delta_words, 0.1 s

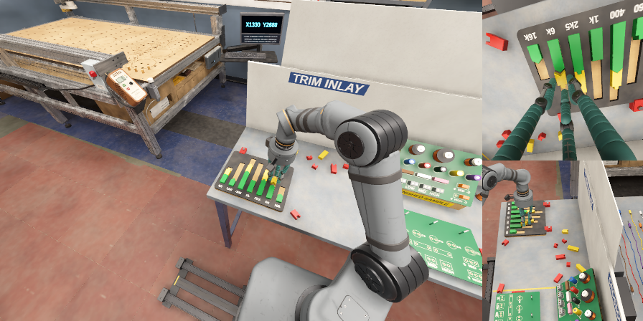R 145 635 439, -1 100 -1, -99 -1 -14, 27. Base. Camera 680, 0 77 64, 100 0 0

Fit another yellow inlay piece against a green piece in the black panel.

R down 4 close 3 B500500500
